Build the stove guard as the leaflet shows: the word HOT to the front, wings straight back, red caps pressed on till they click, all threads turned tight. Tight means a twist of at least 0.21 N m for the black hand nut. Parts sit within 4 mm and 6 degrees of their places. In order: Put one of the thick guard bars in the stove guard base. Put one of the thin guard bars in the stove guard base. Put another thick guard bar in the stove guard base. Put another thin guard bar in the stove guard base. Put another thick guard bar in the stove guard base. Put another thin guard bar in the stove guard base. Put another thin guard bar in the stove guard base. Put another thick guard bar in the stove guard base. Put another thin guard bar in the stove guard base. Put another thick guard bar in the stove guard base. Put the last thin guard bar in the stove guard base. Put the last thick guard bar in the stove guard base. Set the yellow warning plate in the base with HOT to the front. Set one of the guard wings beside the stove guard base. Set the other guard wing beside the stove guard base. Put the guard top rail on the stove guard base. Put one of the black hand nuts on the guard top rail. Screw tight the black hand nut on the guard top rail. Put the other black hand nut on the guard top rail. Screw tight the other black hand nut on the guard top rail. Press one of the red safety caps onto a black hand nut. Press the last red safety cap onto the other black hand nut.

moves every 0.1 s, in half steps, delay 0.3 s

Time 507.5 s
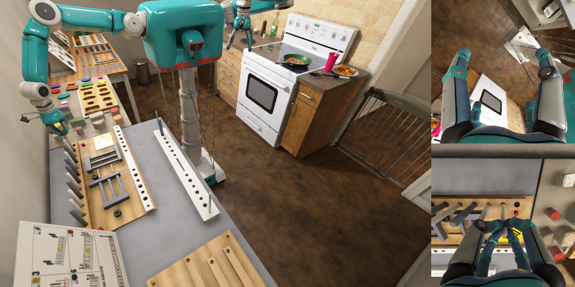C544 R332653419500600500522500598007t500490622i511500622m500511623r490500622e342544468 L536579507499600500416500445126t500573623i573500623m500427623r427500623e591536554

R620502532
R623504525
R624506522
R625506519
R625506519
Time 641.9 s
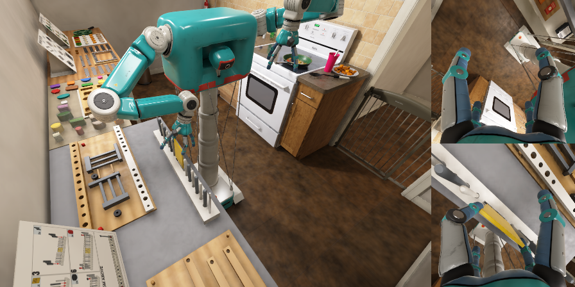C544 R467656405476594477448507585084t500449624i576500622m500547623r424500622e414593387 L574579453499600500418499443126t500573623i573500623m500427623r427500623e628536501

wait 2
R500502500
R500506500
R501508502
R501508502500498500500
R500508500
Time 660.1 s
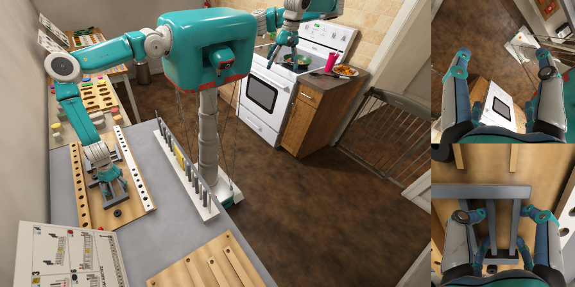C544 R400685371501600499598499482064t500462623i540500622m500539622r461500623e380572408 L574579453499600500418499443126t500573623i573500623m500427623r427500623e628536501

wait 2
R501474502
R502450504502498499500
R510428518512488502500
R522416536522478506500
R529420553533468506500
R531434565543462504500
R530446572548462500500
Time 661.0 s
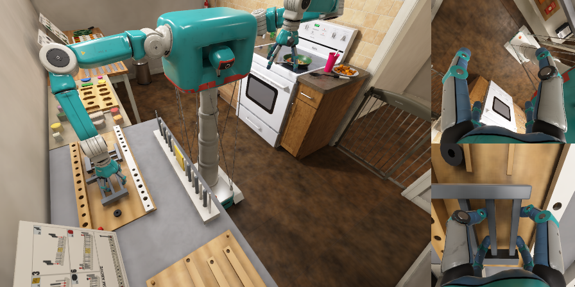C544 R401676372500600503599500486064t500462623i540500622m500539622r461500623e379564408 L574579453500600500418500443126t500573623i573500623m500427623r427500623e628536500

R527452575549464497500
R522456578550464494500
R518456579552466494500
R515456578551468492500
R513454579550468490500
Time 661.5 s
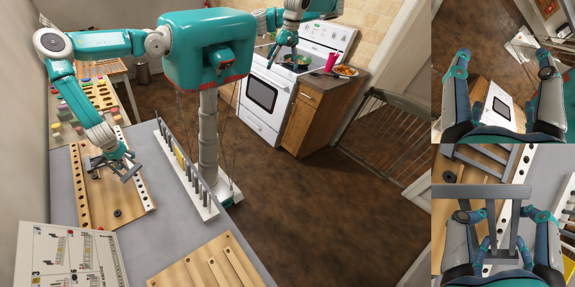C544 R408660389492594535599502517064t500462623i539500622m500539622r461500623e381556407 L574579453499600500418499443126t500573623i573500623m500427623r427500623e628536500

R511450578552468489500
R510446576554470488500
R509446574553472487500
R510446572552474485500
R514450564551474487500
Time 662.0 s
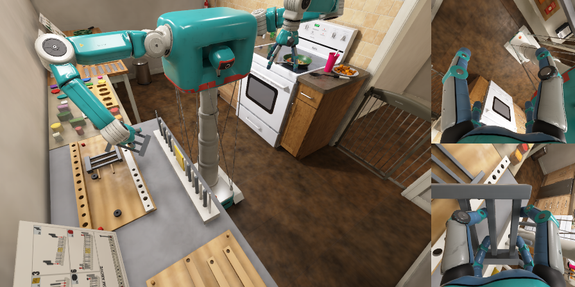C544 R412647411481569570588480544064t500462623i539500622m500539622r461500623e382560405 L574579453499600500418499443126t500573623i573500623m500427623r427500623e628536501

R517454556553472491500
R520462548553472493500e527558476
R521470539550474496500e537556469
R519478529539478499500e534544473
R513486521526484500500e530532479
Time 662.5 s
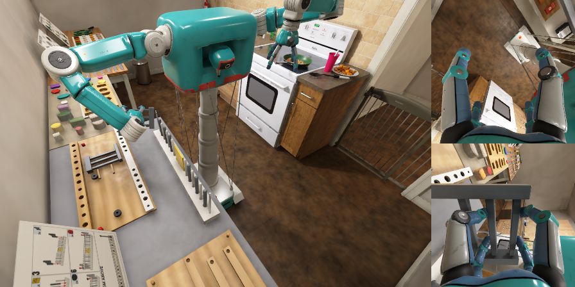C544 R415631432463527589569444546064t500462623i539500622m500539622r461500623e383570403 L574579453499600500418499443126t500573623i573500623m500427623r427500623e628536501

R505492511513492499500e517514489
hold
hold
hold
Ri467501488m501468489r532501488
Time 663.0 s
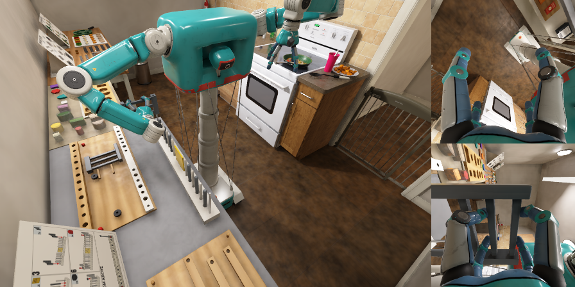C544 R419626439447500585560429537064t500462623i539500622m500539622r461500623e391579397 L574579453499600500418499443126t500573623i573500623m500427623r427500623e628536501

B504500500
B511500500
B519500500
B527500500
B535500500
B541500500
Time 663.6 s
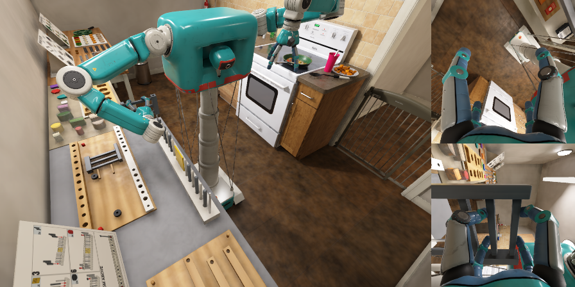C544 R420626437448501585560429538064t500462623i539500622m500539622r461500623e392579395 L575579452500600500418499443126t500573623i573500623m500427623r427500623e629536499

B547500500
Ri467501488m501468489r532501488 B554500500
Ri467501488m501468489r532501488 B559500499
Ri467501488m501468489r532501488 B563500499
Ri467501488m501468489r532501488 B566500499
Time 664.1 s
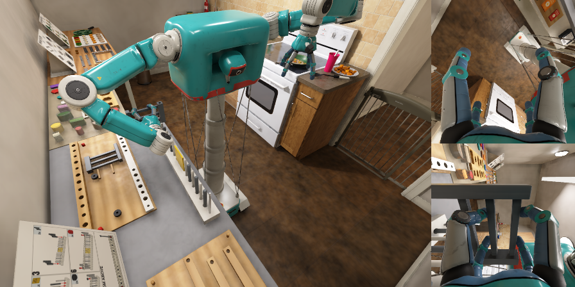C544 R431626420448501585560429537064t500462623i539500622m500539622r461500623e404579379 L587579434500600500417499443126t500573623i573500623m500427623r427500623e641536482

Ri467501488m501468489r532501488 B568500499
Ri467501488m501468489r532501489 B570500499
Ri467501488m501468489r532501489 B570500499
Ri467501488m501468489r532501488 B569500499
Ri467501488m501468489r532501488 B567500499
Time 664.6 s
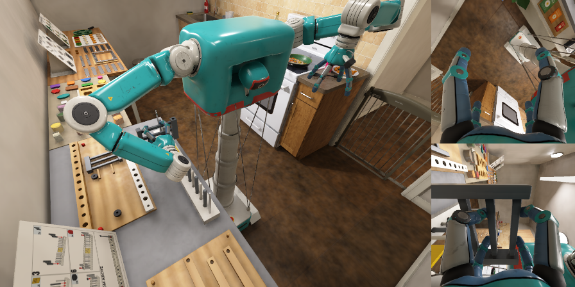C544 R451626391448501585560429537064t500462623i539500622m500539622r461500623e423579350 L607579405500600500417499444126t500573623i573500623m500427623r427500623e661536453

R498496505500500500500i467501488m501468489r532501488 B566500500
Ri467501488m501468489r532502489 B562500500
Ri467502488m501468489r532502489 B557500500
Ri467502488m501468489r532502488 B552500500
Ri467502488m501468489r532502488 B546500500
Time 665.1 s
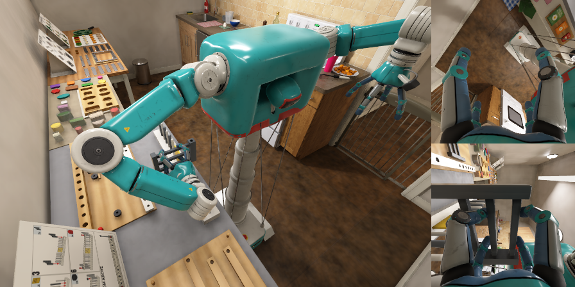C544 R472626360448500585560429537064t500462623i539500622m500539622r461500623e444579319 L628579373499600500417499444126t500573623i573500623m500427623r427500623e682536421

Ri467502488m501468489r532502488 B539500500
Ri467502488m501468489r532502489 B532500500
Ri467502488m501468489r532502489 B525500500
Ri467502488m501468489r532502488 B516500500
Ri467502488m501468489r532502488 B508500500
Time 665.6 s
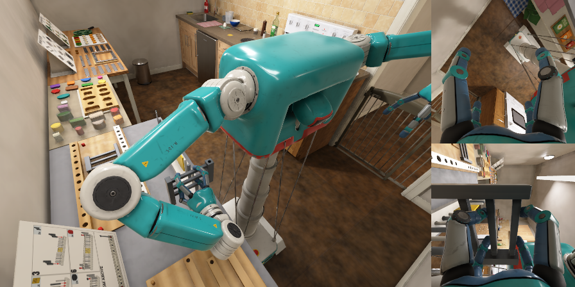C544 R487626337448500585560429537064t500462623i539500622m500539622r461500623e459579297 L643579350499600500417499444126t500573623i573500623m500427623r427500623e697536398

Ri467502488m501468489r532502488
Ri467502488m501468489r532502489
Ri467502488m501468489r532502489
Ri467502488m502468489r532502488
R500498500i467502488m502468489r532502488
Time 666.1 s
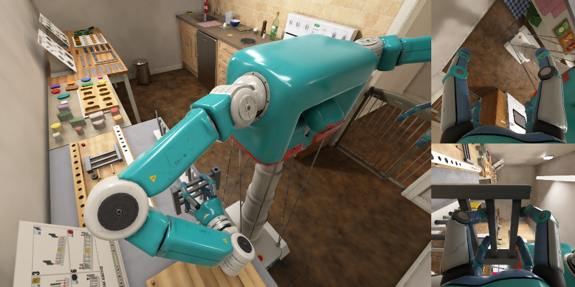C544 R492626331448500585560429537064t500462623i539500622m500539622r461500623e463579290 L647579344499600500417499444126t500573623i573500623m500427623r427500623e701536392

Ri467502488m502468489r532502488
Ri467502488m502468489r532502489
Ri467502488m502468489r532502489
Ri467502488m502468490r532502489
Ri467502488m502468490r532502489
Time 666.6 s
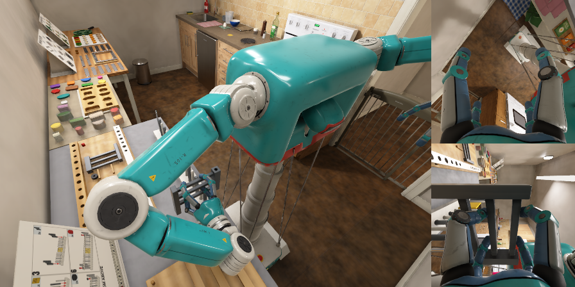C544 R492626331448500585560429537064t500462623i539500622m500539622r461500623e463579290 L647579344499600500417499444126t500573623i573500623m500427623r427500623e701536392

R497500497i467502488m502468489r532502489
R492504492500498500500i467502488m502468489r532502489
R489508489i467502488m502468489r532502489e506496493
R491508489500498500500i467502488m502468489r532502489e509494490
R494504490i467502488m502468489r532502489e504494494
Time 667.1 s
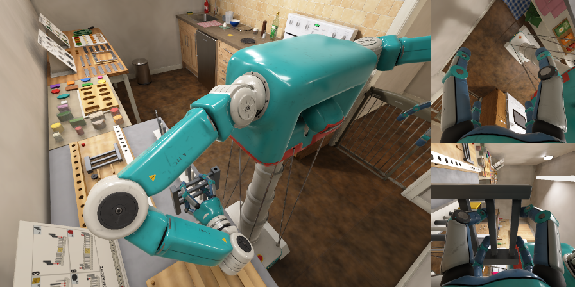C544 R491626331448500585560429537064t500462623i539500622m500539623r461500623e463579290 L647579344499600500417499444126t500573623i573500623m500427623r427500623e701536392

R497500497i467502488m502468489r532502489
Ri467502488m502468489r532502489
Ri467502488m502468489r532502489
Ri467502488m502468489r532502489
Ri467502488m502468489r532502489
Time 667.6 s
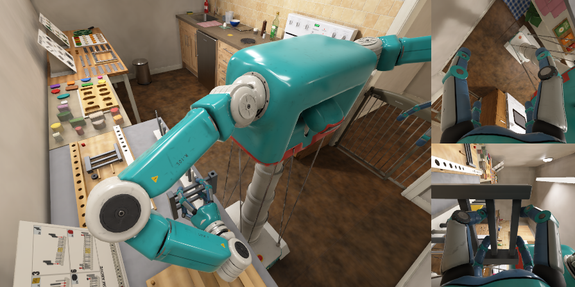C544 R489628328447500585560429538064t500462623i539500622m500539623r461500623e465578289 L647579344499600500417499444126t500573623i573500623m500427623r427500623e701536392

Ri467502488m502468489r532502489
Ri467502488m502468489r532502489
Ri467502488m502468489r532502489
Ri467502488m502468489r532502489
Ri467502488m502468489r532502489
R496500502i467502488m502468489r532502489
R493502505500502500500i467502488m502468489r532503489
R492502506499504498500i467502488m502468489r532503489e501490497
R492502506499504498500i467503488m502468489r532503489e502486495
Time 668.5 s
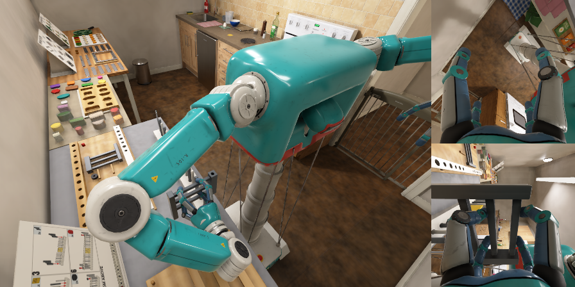C544 R489628328447500585560429538064t500462623i539500622m500539623r461500623e465578289 L647579344499600500417499444126t500573623i573500623m500427623r427500623e701536392

R493504503i467503488m502468489r532503489e503494497
R494508502i467503488m502468489r532503489e505500496
R497508503i467503488m502468489r532503489e507504495
R499508503i467503488m502468489r532503489e507504495
R500508500i467503488m502468489r532503489e507504495
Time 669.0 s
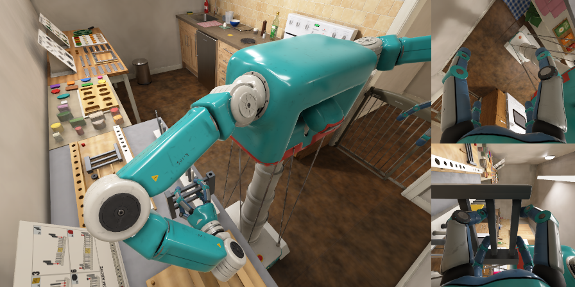C544 R487630329449501586560429536064t500462623i539500622m500539623r461500623e465577288 L647579344499600500417499444126t500573623i573500623m500427623r427500623e701536392

R498508501i467503488m502468489r532503489e505502496
R498508501i467503488m502468489r532503489e504506498
R498508501i467503488m502468489r532503489
R498508501i467503488m502468489r532503489
R498508501i467503488m502468489r532503489
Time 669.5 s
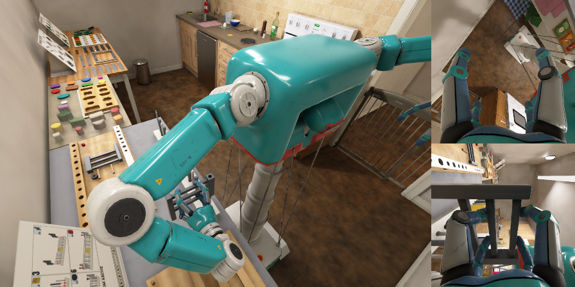C544 R487633329449501586560429536064t500462623i539500622m500539623r461500623e466578287 L647579344499600500417499444126t500573623i573500623m500427623r427500623e701536392

R498508501i467503488m502468489r532503489
R498508501i467503488m502468489r532503489
R498508501i467503488m502468489r532503489
R498510501i467503488m502468489r532503489
R498510501i467503488m502468489r532503489
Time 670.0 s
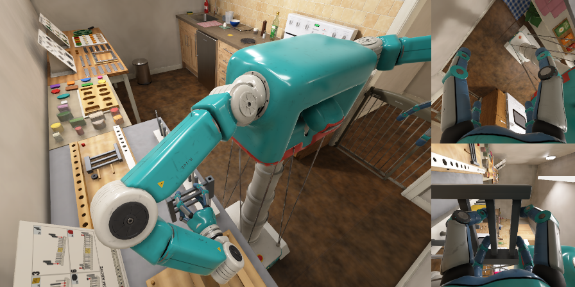C544 R487636329449501586560429536064t500462623i539500622m500539623r461500623e467580287 L647579344499600500417499444126t500573623i573500623m500427623r427500623e701536392

R498508501i467503488m502468489r532503489
R498508501i467503487m502468489r532503489e510500492
R499510503i467503487m502468489r531503489e511502491
R498508501i467503487m502468489r531503489e508504494
R498508501i467503488m503468489r531503489
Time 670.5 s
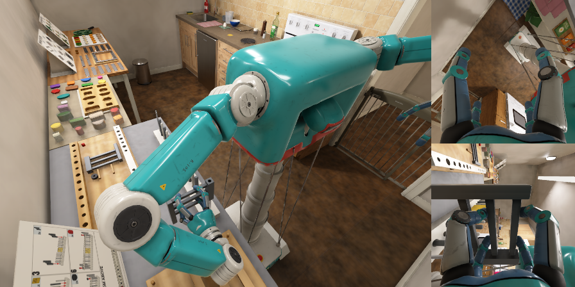C544 R487638329449501586560428536064t500462623i539500622m500539623r462500623e468582287 L647579344499600500417499444126t500573623i573500623m500427623r427500623e701536392

Ri467503488m503468489r531503489
Ri467503488m503468489r531503489
Ri467503488m503468489r531503489
Ri467503488m503468489r531503489
Ri467503488m503468489r531503489
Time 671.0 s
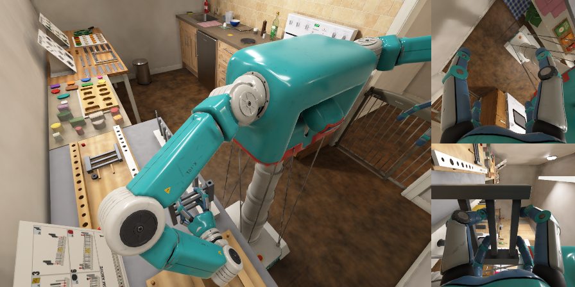C544 R487641329449501586560429536064t500462623i539500622m500539623r462500623e470583286 L647579344499600500417499444126t500573623i573500623m500427623r427500623e701536392

R499512503i467503488m503468489r531503489
R499532503500502500500i467503488m503468489r531503489
R502548504i467503488m503468489r531503489
R502556504i467503488m503468489r531503489
R502560504i467503488m503468489r531503489
R501562502i467503488m503468489r531503489
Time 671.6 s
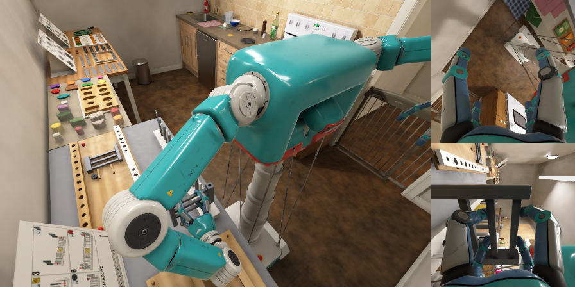C544 R487646330450501587560429536064t500462623i539500622m500539623r462500623e471586286 L647579344499600500417499444126t500573623i573500623m500427623r427500623e701536392

R501552502i467503488m503468489r531503489
R502536504i467503488m503468489r531503489
R501524502i467503488m503468489r531503489
R501520502i467503488m503468489r531503489
R501514502i467503488m503468489r531503489
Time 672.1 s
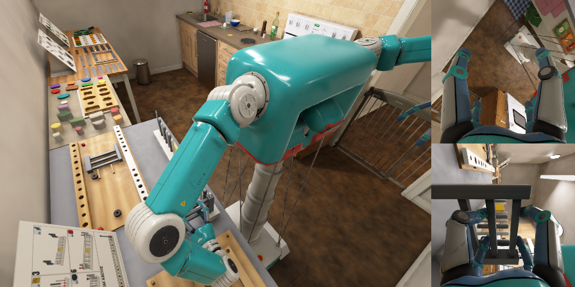C544 R487662330450501587560429535064t500462623i539500622m500539623r462500623e477598288 L647579344499600500417499444126t500573623i573500623m500427623r427500623e701536392

Ri467503488m503468489r531503489
Ri467503488m503468489r531503489
Ri467503488m503468489r531503489
Rt500520494i469502489m502469490r529502490
Rt500510498i484502497m501484497r515502497
Rt500499500i500500501m500500501r500500501
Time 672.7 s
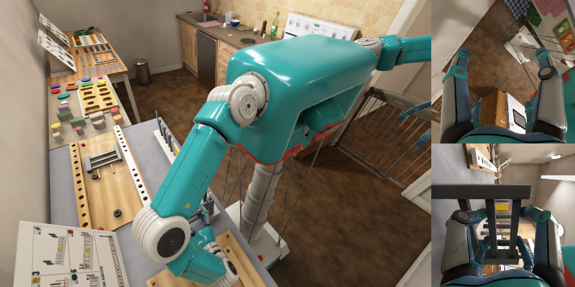C544 R487666330450501587560429536064t500462623i539500622m500539623r462500623e479602289 L647579344499600500417499444126t500573623i573500623m500427623r427500623e701536392

Rt500499500i501500500m500501500r499500500
Rt500498500i502500500m500502500r498500500
Rt500497500i503500500m500503500r497500500
Rt500494500i505500500m500506500r494500500
Rt500494500i506500500m500506500r494500500
Rt500496500i503500500m500503500
Rt500499500r499500500
hold
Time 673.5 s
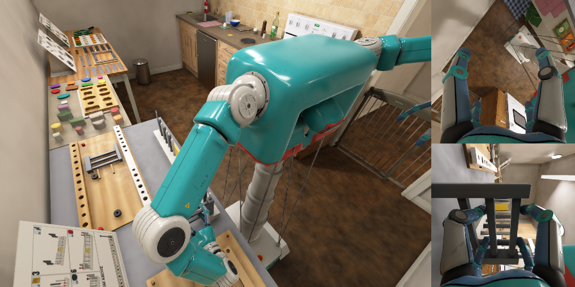C544 R488666330450501587560429536077t500455623i545500623m500545623r455500623e479602288 L647579344499600500417499444126t500573623i573500623m500427623r427500623e701536392

hold
R500498500
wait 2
R507498491e512498493
R515498474e527496482
R512480462e525478472
R500454459e508454468
R485430463e485432474
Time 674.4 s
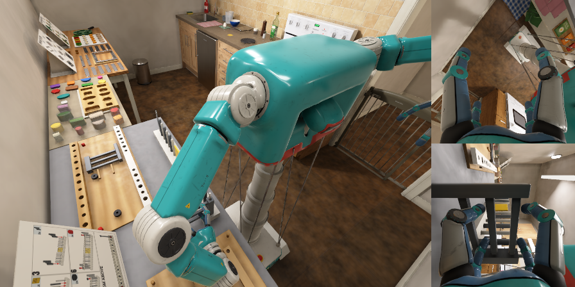C544 R488666330450501587560429536081t500453623i547500623m500547623r453500623e480602288 L647579344499600500417499444126t500573623i573500623m500427623r427500623e701536392

R476412473e476418478
R480402484e469416487
R491402495e468422496
R497416499
R500436500
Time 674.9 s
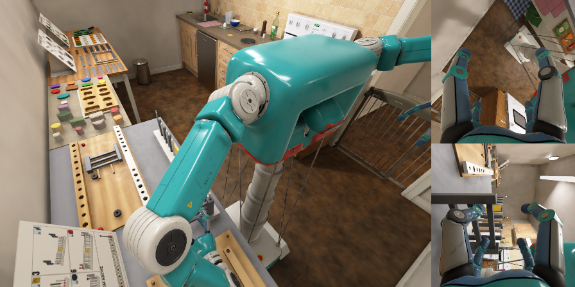C544 R487652319450501586560429536081t500453623i547500623m500547623r453500623e480587281 L647579344499600500417499444126t500573623i573500623m500427623r427500623e701536392

R498460501
R498484501
hold
hold
hold
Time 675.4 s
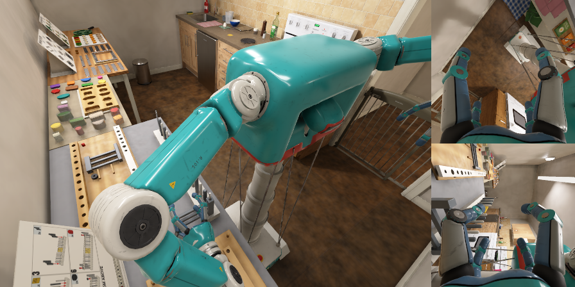C544 R486633318450501586560429536081t500453623i547500623m500547623r453500623e474572281 L647579344499600500417499444126t500573623i573500623m500427623r427500623e701536392

B498500500
B492500499
B485500499
B478500498
B471500497
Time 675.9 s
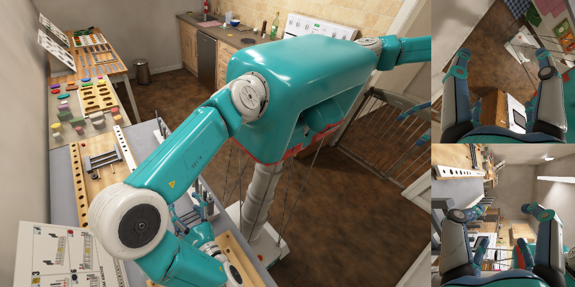C544 R486633318450501586560429536081t500453623i547500623m500547623r453500623e473572281 L647579345499600500417499444126t500573623i573500623m500427623r427500623e701536392

B464500496
B456500495
B450500495
B446500495
B441500494
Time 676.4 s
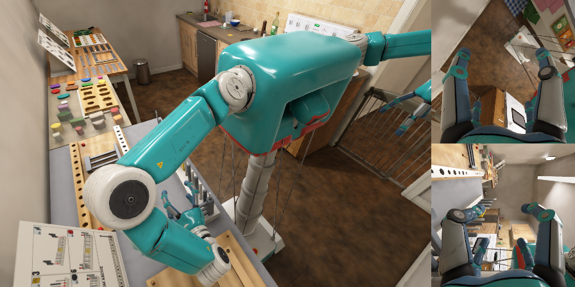C544 R478633330450501587560429535081t500453623i547500623m500547623r453500623e465572293 L639579355499600500417499444126t500573623i573500623m500427623r427500623e693536403

B436500493
B434500493
B432500493
B429500493
B429500493
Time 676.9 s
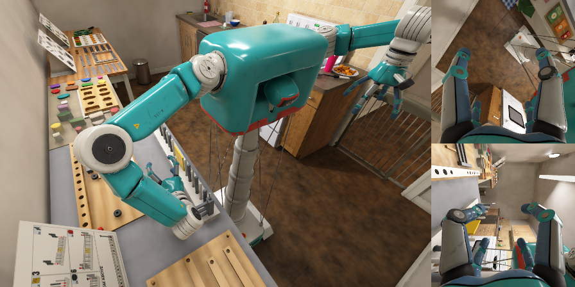C544 R462633354451501587561429535081t500453623i547500623m500547623r453500623e447572321 L624579377499600500416499445126t500573623i573500623m500427623r427500623e676536427

B430500492
B430500491
B432500491
B436500491
B439500491
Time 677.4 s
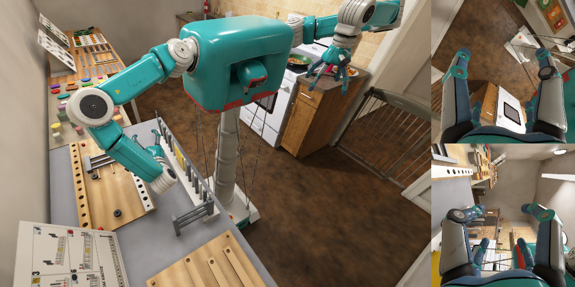C544 R441633388452501588561429534081t500453623i547500623m500547623r453500623e425572355 L602579409499600500415499447126t500573623i573500623m500427623r427500623e656536458

B443500491
B448501491
B454501491
B460500492
B467500493
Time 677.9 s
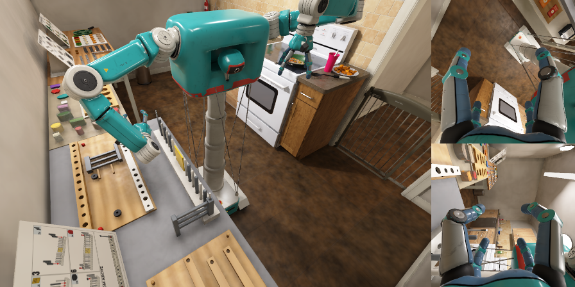C544 R421633420454501589562429533081t500453623i547500623m500547623r453500623e405572386 L583579439499600500415499448126t500573623i573500623m500427623r427500623e638536486

B474500493
B481500493
B489500494
hold
hold
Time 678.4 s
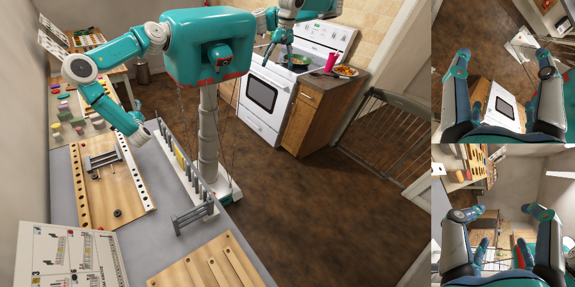C544 R408633441455501589562429532081t500453623i547500623m500547623r453500623e394572404 L570579458500600500414499449126t500573623i573500623m500427623r427500623e627536502

hold
hold
hold
R494506500499496487500t500502500i498500500m500498500r502500500
R488514496498490475500t500506500i492500500m500492500r508500500
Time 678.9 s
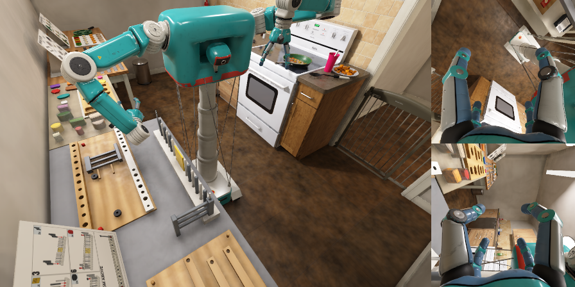C544 R406633444456501590563429532081t500453623i547500623m500547623r453500623e391572408 L569579459499600500414499450126t500573623i573500623m500427623r427500623e626536503

R480524493495484463500t500503500i497500500m500497500r503500500
R475530491495480452500t500499500i501500500m500501500r499500500
R474532489497478445500
R472532486499474446500
R471532482504470446500
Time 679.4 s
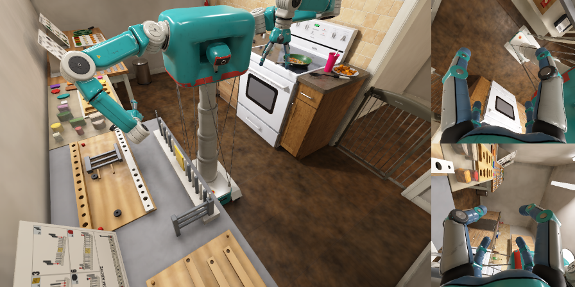C544 R404637443451511586547420537072t500457623i543500623m500543623r458500623e390571409 L569579459499600500414499450126t500573623i573500623m500427623r427500623e626536503

R472530479507468449500
R473526477508466451500
R472524475510464450500
R471522473510464452500
R473522472509464455500
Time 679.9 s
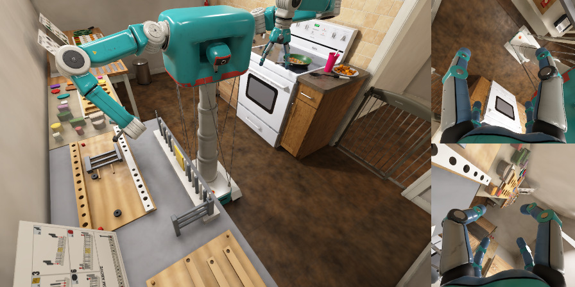C544 R396647438442537573492409540078t500454623i546500623m500546623r455500623e386568412 L569579459499600500414499450126t500573623i573500623m500427623r427500623e626536503

R475520471509462455500
R477518471509460453500
R478516472509460453500
R478516472509460455500
R478516472508458458500
